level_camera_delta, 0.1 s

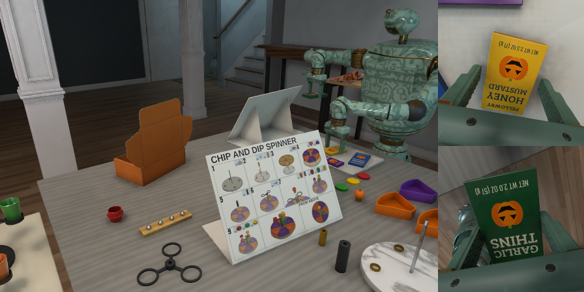R 561 429 1785, 0 100 -1, -46 1 89, 74. L 551 592 1365, 0 100 0, -44 0 90, 79. Base. Camera 617, 0 39 92, 100 1 0

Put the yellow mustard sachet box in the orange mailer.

R500500500500500500491 L501508499500500500500 B500500500
